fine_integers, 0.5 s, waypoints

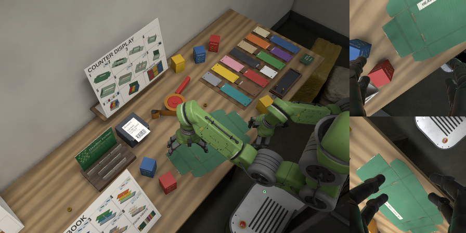R 311 -16 131, 19 -5 -98, -66 73 -16, 70, tips 18 -43 147, 18 43 146, -18 43 146, -18 -43 146. L 488 243 185, 0 0 -100, -72 -70 0, 126, tips 18 74 147, 18 -74 147, -18 -74 147, -18 74 147. Base. Camera 169 701 1272, 35 -42 -84, -78 -63 -1
31060,-1621,13097,-10773,27782,-1684,7024,1842,-4349,14676,1842,4276,14637,-1842,4276,14637,-1842,-4278,14637,48791,24254,18528,28901,-12254,-66,12610,1842,7400,14657,1842,-7409,14653,-1842,-7408,14653,-1842,7408,14653,0,0,0

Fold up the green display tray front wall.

29999,1214,6461,-17891,22750,-3859,7063,1842,-4343,14677,1842,4306,14637,-1842,4306,14637,-1842,-4306,14638,51933,19671,15942,23418,-20870,38,12610,1842,7402,14656,1842,-7409,14653,-1842,-7410,14652,-1842,7410,14653,-2,-1,0
